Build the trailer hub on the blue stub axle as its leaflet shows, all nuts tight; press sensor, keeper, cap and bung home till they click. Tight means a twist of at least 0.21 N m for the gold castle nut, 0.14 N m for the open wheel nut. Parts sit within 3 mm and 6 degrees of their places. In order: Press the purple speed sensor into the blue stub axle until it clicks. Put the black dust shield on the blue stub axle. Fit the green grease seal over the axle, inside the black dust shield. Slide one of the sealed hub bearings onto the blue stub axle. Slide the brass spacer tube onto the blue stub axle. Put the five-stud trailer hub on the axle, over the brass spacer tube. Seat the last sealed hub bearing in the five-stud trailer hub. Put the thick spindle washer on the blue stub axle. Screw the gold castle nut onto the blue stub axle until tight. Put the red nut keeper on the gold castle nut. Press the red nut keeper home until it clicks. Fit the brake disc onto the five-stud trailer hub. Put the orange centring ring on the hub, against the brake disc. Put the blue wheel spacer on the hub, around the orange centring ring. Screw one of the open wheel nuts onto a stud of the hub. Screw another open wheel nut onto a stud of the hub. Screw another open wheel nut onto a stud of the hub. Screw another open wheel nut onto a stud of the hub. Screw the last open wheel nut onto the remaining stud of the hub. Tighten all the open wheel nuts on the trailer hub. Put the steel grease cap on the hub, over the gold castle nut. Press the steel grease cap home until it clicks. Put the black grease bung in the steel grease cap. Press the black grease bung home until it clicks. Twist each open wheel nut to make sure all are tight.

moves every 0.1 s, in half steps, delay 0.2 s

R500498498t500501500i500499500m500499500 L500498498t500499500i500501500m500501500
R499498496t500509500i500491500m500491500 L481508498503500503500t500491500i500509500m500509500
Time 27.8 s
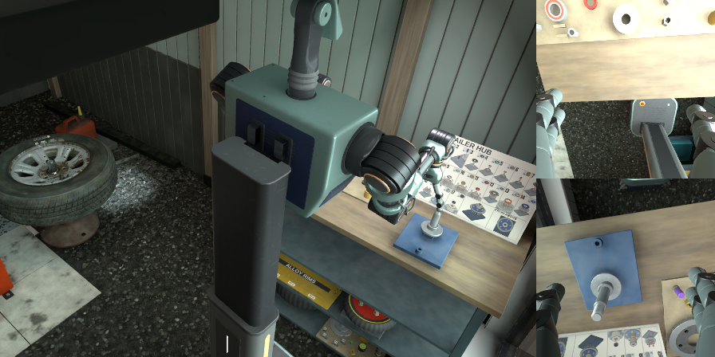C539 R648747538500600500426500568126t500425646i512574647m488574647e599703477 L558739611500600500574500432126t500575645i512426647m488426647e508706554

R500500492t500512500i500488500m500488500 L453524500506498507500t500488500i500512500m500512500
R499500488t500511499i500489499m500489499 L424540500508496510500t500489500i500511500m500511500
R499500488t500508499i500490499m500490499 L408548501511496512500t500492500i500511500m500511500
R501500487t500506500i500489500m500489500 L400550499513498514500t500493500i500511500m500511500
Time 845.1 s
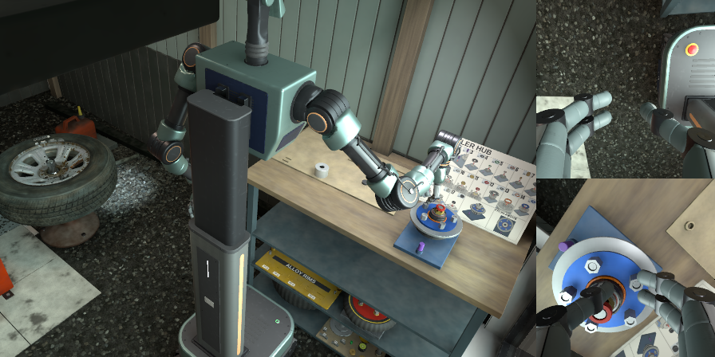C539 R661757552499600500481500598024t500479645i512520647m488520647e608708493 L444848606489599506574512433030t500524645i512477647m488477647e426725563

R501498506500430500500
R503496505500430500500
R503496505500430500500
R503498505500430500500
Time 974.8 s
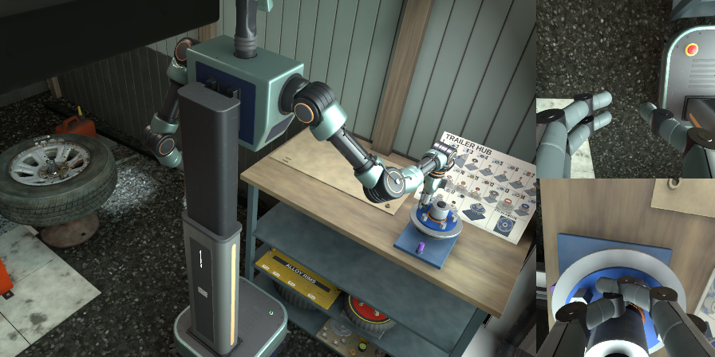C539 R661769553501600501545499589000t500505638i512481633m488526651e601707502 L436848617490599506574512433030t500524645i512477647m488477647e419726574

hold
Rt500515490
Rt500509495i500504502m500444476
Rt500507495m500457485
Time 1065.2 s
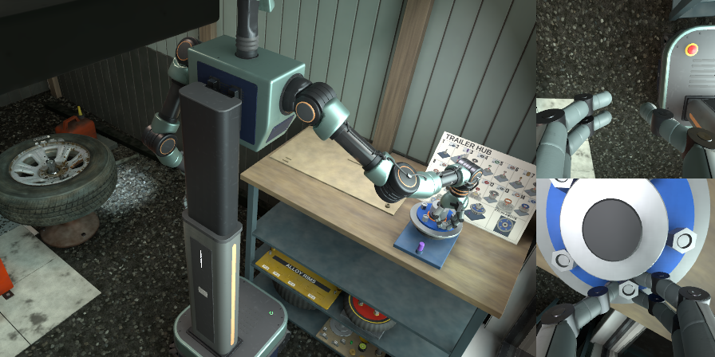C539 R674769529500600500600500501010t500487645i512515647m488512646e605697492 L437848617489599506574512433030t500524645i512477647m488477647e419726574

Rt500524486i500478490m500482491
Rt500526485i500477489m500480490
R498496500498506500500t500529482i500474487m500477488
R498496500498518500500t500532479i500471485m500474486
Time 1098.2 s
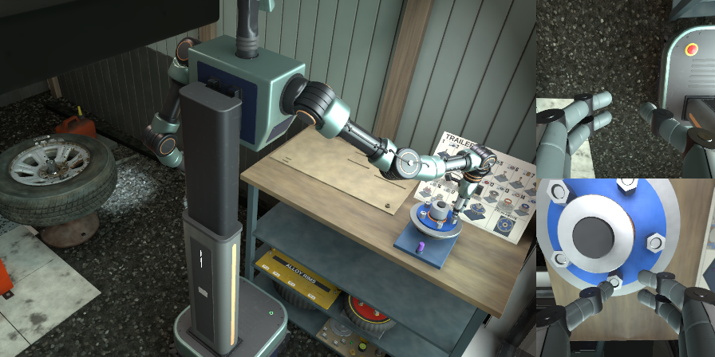C539 R687763540499600500563500578025t500478645i512521647m488520646e612697515 L437848617489599506574512433030t500524645i512477647m488477647e419725574

hold
R496498499500504500500
hold
hold
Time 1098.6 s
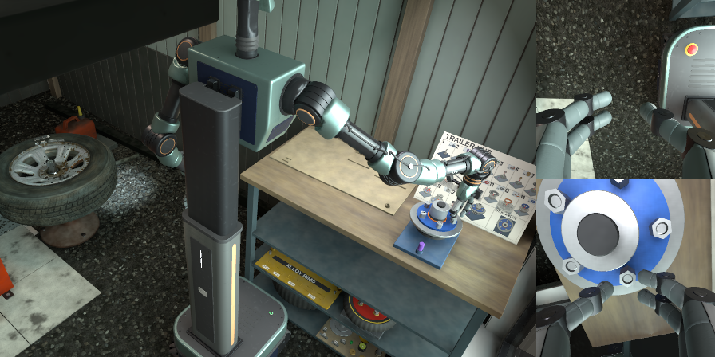C539 R685763536499600500575500566025t500478645i512521647m488520646e611697510 L437848617489599506574512433030t500524645i512477647m488477647e419725574

R498510498
R496524499
R496528501500502500500
R496524501
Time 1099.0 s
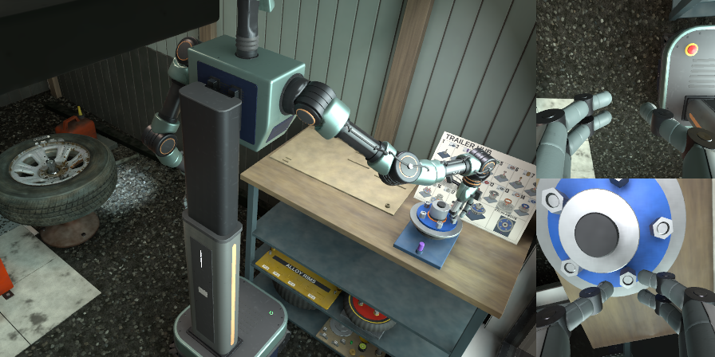C539 R685765536499600500575501566025t500478645i512521647m488520646e611697510 L437848617489599506574512433030t500524645i512477647m488477647e419725574

R496512499
hold
R498498498
hold
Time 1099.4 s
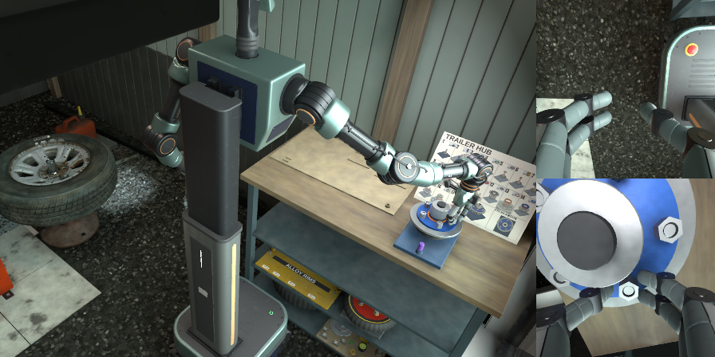C539 R685769537499600500576501565025t500478645i512521647m488520646e610699512 L437848617489599506574512433030t500524645i512477647m488477647e419725574

hold
R498496498t500503500i500496500m500497500
R500496498t500510500i500490500m500490500
Rt500508498i500493498m500494498
Rt500518491i500485493m500486494
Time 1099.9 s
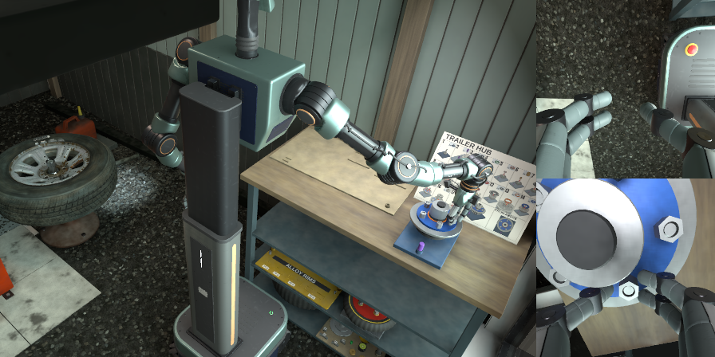C539 R685769537499600500576501565024t500479645i512520647m488520646e610698513 L437848617489599506574512433030t500524645i512477647m488477647e419725574

Rt500530482i500474487m500476488
Rt500522488i500479491m500483493
Rt500520490m500488496
R496496499500498500500i500478491
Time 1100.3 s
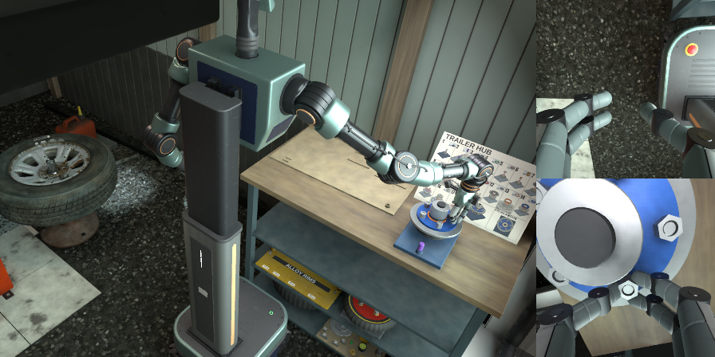C539 R685769536499600500576501565005t500489642i512514645m488508643e611698513 L437848617489599506574512433030t500524645i512477647m488477647e419725574

R498496500500492500500i500478490
R498498500498484500500
R498498500498482500500t500522488i500476489m500486494
R498498498500486500500t500525486i500475488m500485493
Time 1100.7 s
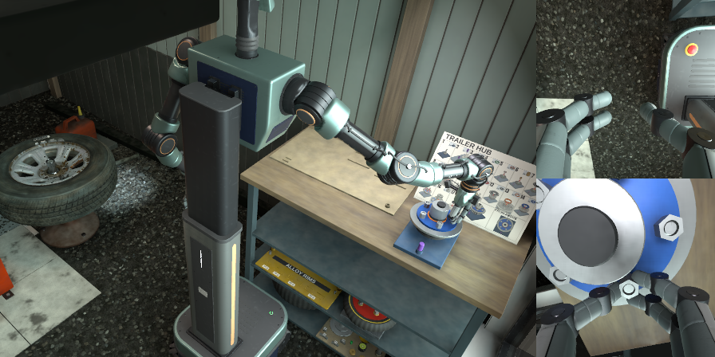C539 R685769536500600500574500567005t500489643i512514646m488508644e611698512 L437848617489599506574512433030t500524645i512477647m488477647e419725574

R496498499500496500500t500526484i500473487m500482491
R496498499500506500500t500528481i500471484m500480488
R496498499498514502500
R496498501498520502500t500526483i500471485m500482490
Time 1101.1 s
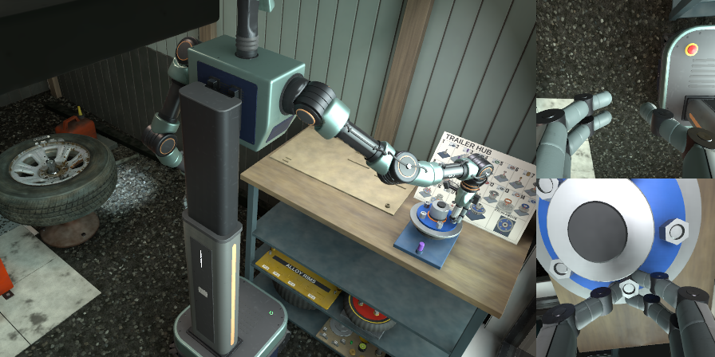C539 R686769536500600500568500573003t500490643i512515647m488507644e610698512 L437848617489599506574512433030t500524645i512477647m488477647e419725574

R497498503500522500500t500521488i500473487m500491496
R496498501500522500500t500520489m500495499
R496498501498524500500t500524486i500471486m500492497
R497498503498524500500t500527483i500468484m500490495
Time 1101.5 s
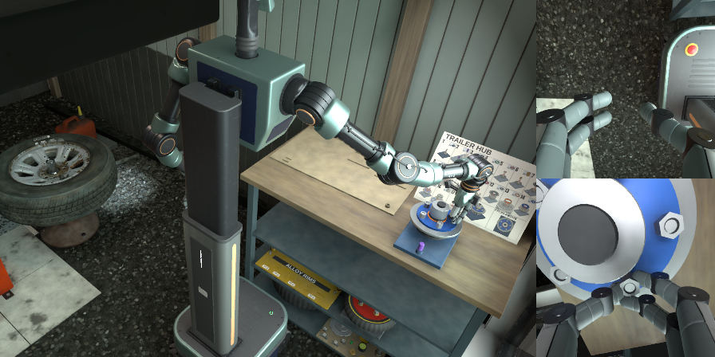C539 R685769536500600500576500564000t500492642i512515647m488501641e610698512 L437848617489599506574512433030t500524645i512477647m488477647e419725574

R495498503500522500500t500528481i500466482m500488494
R495498503500520500500t500527482m500491495
R497498503500514500500t500526483i500466482m500495497
Rt500525485i500467483m500498499
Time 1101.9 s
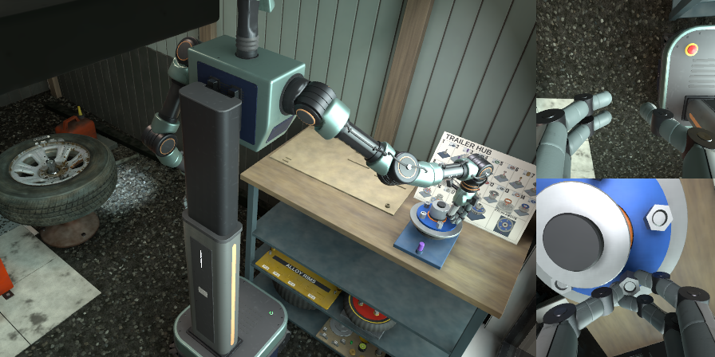C539 R685769536500600500586500551000t500492642i512516647m488498641e610699512 L437848617489599506574512433030t500524645i512477647m488477647e419725574

Rt500524485i500469484m500492495
Rt500523486m500492495
R497496503t500518490i500475489m500494496
R498482500t500506497i500491497m500499499
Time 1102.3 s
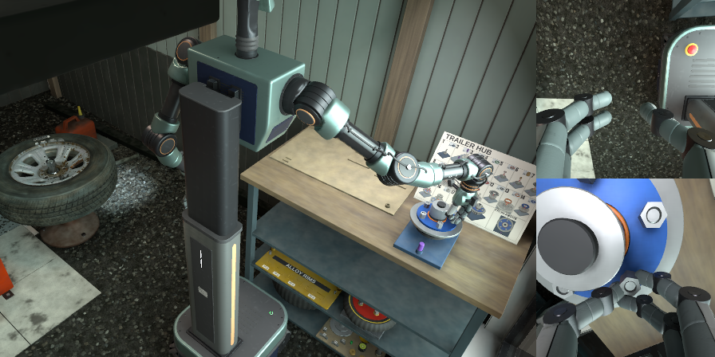C539 R685769536500600500589500546000t500491642i512518647m488498641e610699511 L437848617489599506574512433030t500524645i512477647m488477647e419725574

R499466494t500497501i500502501m500504502
R499458494i500502500
R497462495
R493482497t500498501i500498499m500510503
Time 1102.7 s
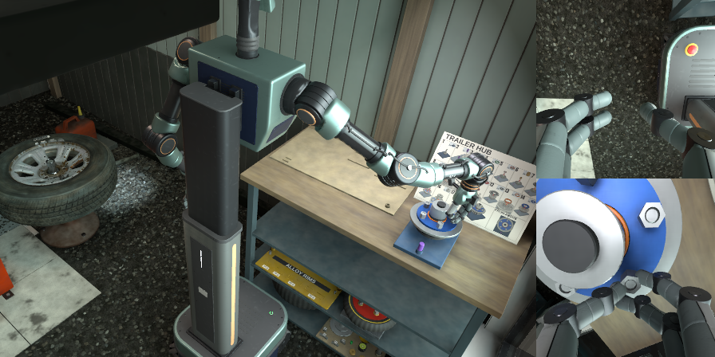C539 R685767536500600500589500546000t500491642i512519648m488496639e610698510 L437848617489599506574512433030t500524645i512477647m488477647e419725574

R498492498t500496502i500497499m500513505
Rt500495502i500497499m500514505
Rt500496502i500497500m500509504
Rt500497501i500498500m500506502
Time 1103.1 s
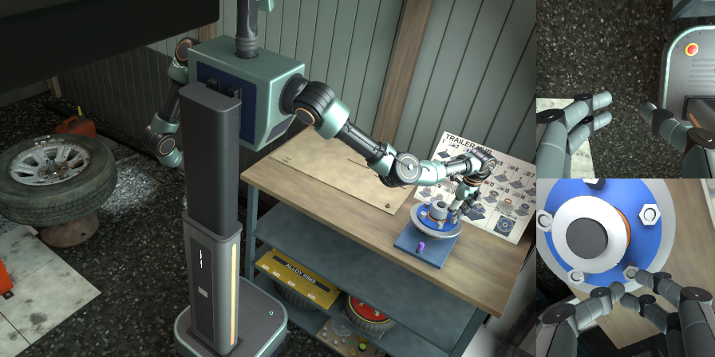C539 R685762535500600500589500546004t500490643i512517647m488504642e611697508 L437848617489599506574512433030t500524645i512477647m488477647e419725574

Rt500498501
Rm500502501
hold
R498480500t500493500i500506500m500507501
